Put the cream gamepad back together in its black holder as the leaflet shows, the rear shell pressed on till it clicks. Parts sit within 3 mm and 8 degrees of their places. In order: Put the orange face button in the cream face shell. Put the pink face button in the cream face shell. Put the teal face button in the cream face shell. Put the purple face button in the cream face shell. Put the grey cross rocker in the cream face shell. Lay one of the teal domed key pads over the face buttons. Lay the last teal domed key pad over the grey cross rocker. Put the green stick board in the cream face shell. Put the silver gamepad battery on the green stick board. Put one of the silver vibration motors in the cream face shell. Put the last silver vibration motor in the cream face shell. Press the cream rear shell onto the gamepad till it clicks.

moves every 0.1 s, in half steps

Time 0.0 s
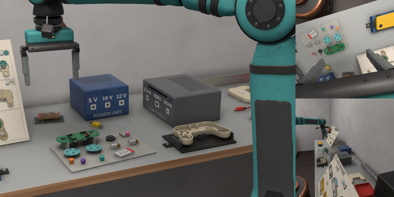C519 R436591534500600500407500463110

R502498500500500500460
R503500497500496500460
R503504495500490500460
R506510492500480500460
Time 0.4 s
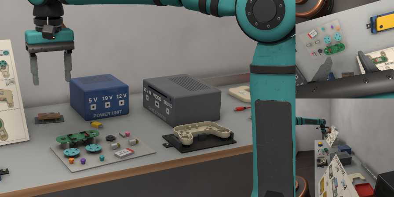C519 R436592533500600500408500460060

R508516490500472500460
R510520489500464500474
R511524487500458500500
R511526487500454502500
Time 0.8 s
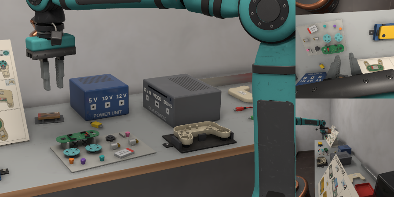C519 R438595532500600500418500443023

R513528485500452502500
R511528485500452502500
R511528485500452500500
R511528487500452500500
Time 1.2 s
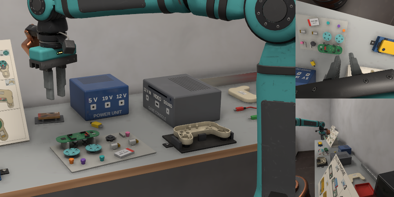C519 R439600530500600500434500425023

R511528487500452500500
R513528486500452500500
R511528485500452500500
R511528485500452500500
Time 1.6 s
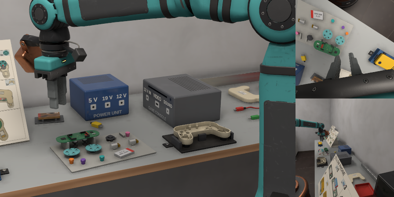C519 R440605528500600500457500410023

R511528487500452500500
R513528486500452500500
R513528486500452500500
R511528485500452502500
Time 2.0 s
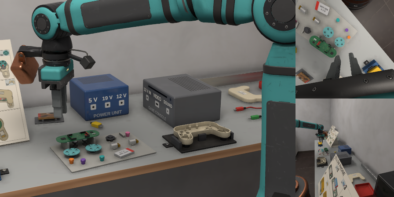C519 R442611525500600500487500401023

R511528485500452502500
R511530485500452500500
R511528485500452500500
R511530485500452500500
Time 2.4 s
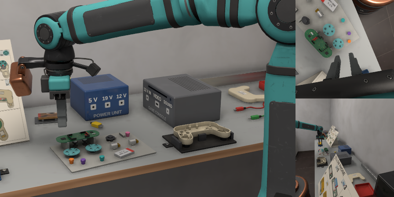C519 R443616523500600501515500401023

R511528485500452500500
R511528485500452500500
R511528485500452500500
R511528485498454500500
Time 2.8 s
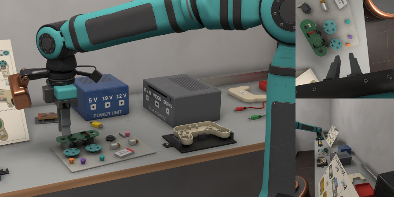C519 R445621521500600501541501409023

R511528485498454500500
R511528487500452500500
R511528487500452500500
R511526487500456500500
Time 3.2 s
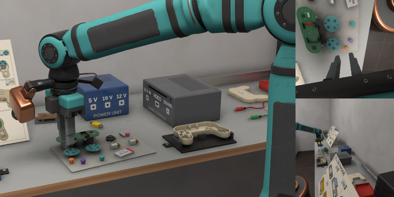C519 R446626518500600500564500423023

R507522488500462500500
R506516490500472500500
R504510493500480500500
R505504495500488500500
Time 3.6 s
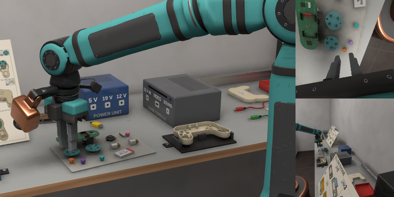C519 R447629517500600500576500435023

R503500497
hold
hold
R502498500
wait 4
R504496499
hold
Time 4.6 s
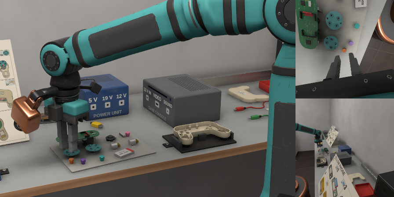C519 R447630517500600500577500436023

hold
R503496497
hold
hold
hold
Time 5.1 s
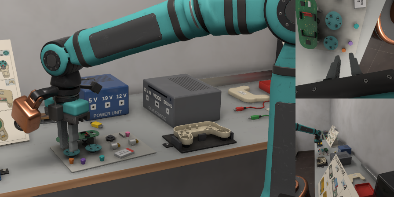C519 R447629517500600500577500436023

R502506500
R500514500
R500524498
R500528498
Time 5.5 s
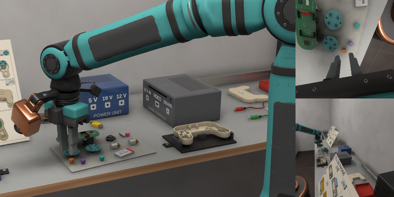C519 R447632517500600500577500436023

R501528498
R502524500
R502518500
R502512500
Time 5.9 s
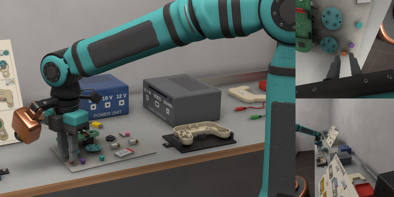C519 R447636517500600500577500436023

R502508500
R502504500
R502502500
hold
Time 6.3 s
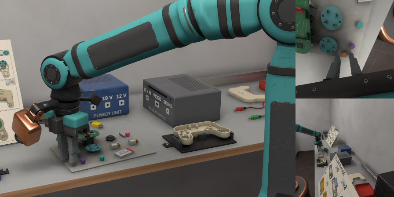C519 R447637517500600500577500436023

hold
R501498498499498502486
hold
hold
R502498500500500500500
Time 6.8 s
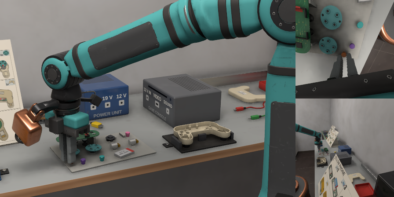C519 R447638517500600500577500437012

hold
R502496500
R504492499500500500496
R504486499500500500508
R504480499
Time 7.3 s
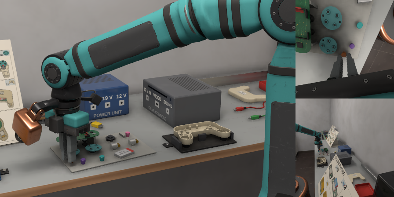C519 R447637517500600500577500437012

R502474500
R502470500
R502472500
R502478500
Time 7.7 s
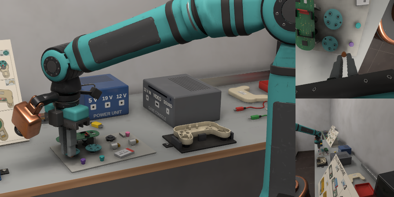C519 R447633517500600500577500437012

hold
hold
R501496498
hold
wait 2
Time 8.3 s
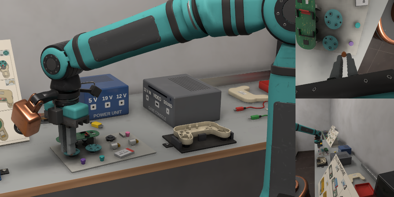C519 R447632517500600500577500437012

R516486504500496500500
R530474511500492500500
R553456522500486500500
R570444532500480500500
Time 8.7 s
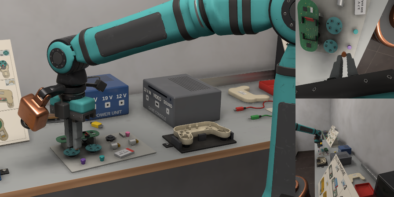C519 R452628519500600499581500441012

R589440542500474500500
R603440551502472500500
R613450558502470500500
R617460566502470500500
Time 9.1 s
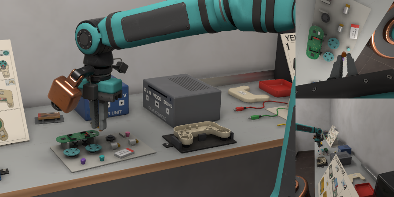C519 R468619527499600500589501454012

R620472569501470498500
R621482571501470498500
R623492573501470498500
R623498573501468498500
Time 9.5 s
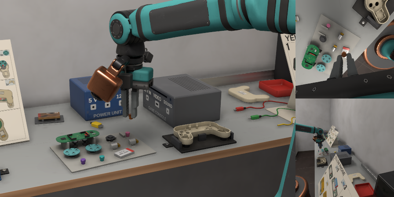C519 R487616539499600499596501471012

R623508571501468498500
R620514569501468498500
R620528567501470498500
R614538562501470498500
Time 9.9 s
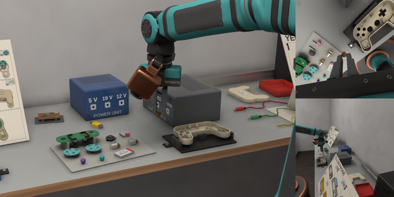C519 R507619550499600499599501488012

R600546554501474498500
R581544544501478498500
R557536529501484498500
R536526520
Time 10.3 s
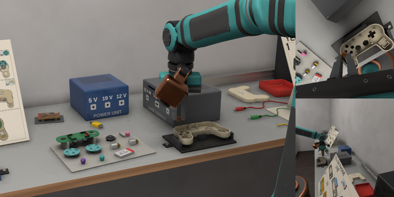C519 R520626557500600500600500501012

R519516510
R510508506
hold
hold
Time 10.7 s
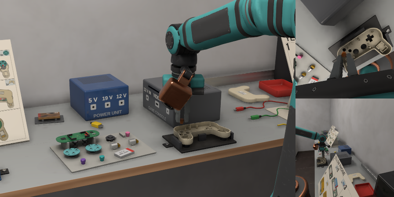C519 R521627558500600500600500501012

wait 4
R500500498
hold
hold
hold
R501502496500498502500
R501506496
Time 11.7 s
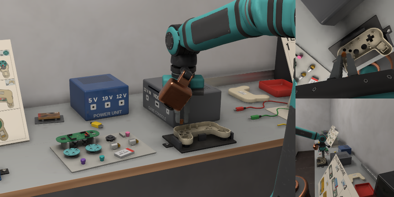C519 R521628558500600500600500502012

R501512496
R501518496500498500500
R501522498
R501522498
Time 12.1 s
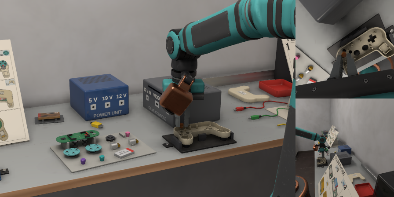C519 R521631558500600500600500503012

R500520500
R500516498
R500512498
R501508498
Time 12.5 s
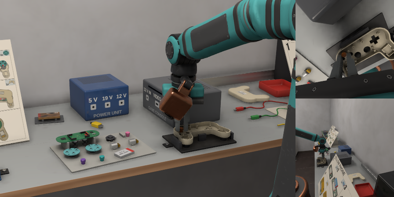C519 R521634558500600500600500503012

R501504498
hold
hold
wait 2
R500500500500500500510
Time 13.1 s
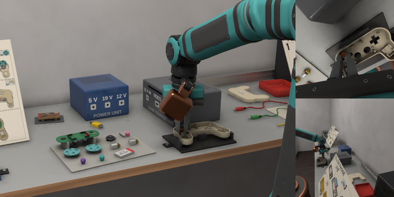C519 R521635558500600500600500503012

R500500500500500500503
R501498498
R501498494
R502494493
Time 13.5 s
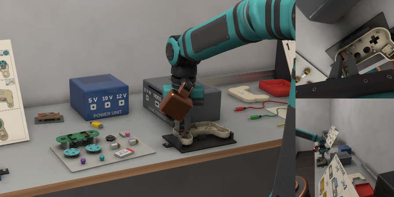C519 R521635558500600500600500503015

R501488494
R500482498
R500474498
R501472498
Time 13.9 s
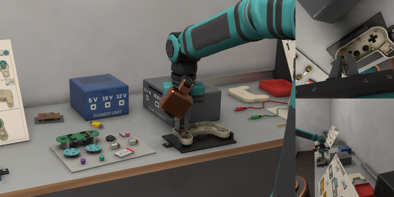C519 R521632557500600500600500503015

R501476498
R501482498
hold
hold
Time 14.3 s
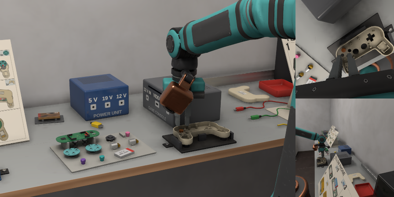C519 R521629557500600500600500503015

hold
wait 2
R496492499500506500509
R487488499498512500500
R479480499496522501500
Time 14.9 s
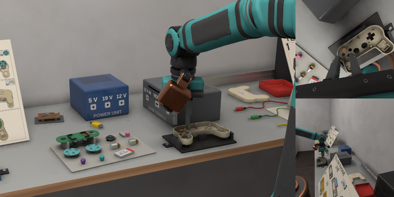C519 R520628557500600499600500499024

R471476499492530502500
R465472500490538502500
R457470500490544502500
R453472501490546502500
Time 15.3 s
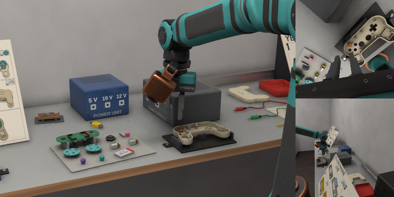C519 R514624557498600495597501478024

R449476502490548502500
R448480505489548505500
R446486505489548505500
R446492505489548507500
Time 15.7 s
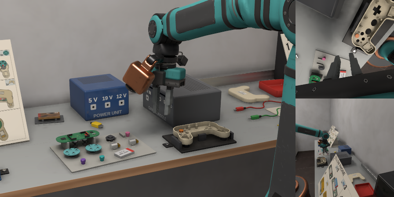C519 R506621558494599490588500452024

R446500505491546506500
R446504507492546508500
R444508506492546508500
R446516507492548508500
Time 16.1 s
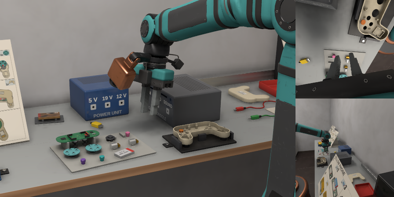C519 R496622560487598487572500430024

R448522505494548508500
R452524506494548510500
R454526505494546510500
R458524504496542509500
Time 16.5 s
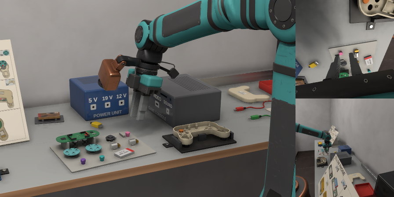C519 R489626561480597488553500415024

R466522504496534509500
R476514502499524506500
R486510501499516504500
hold
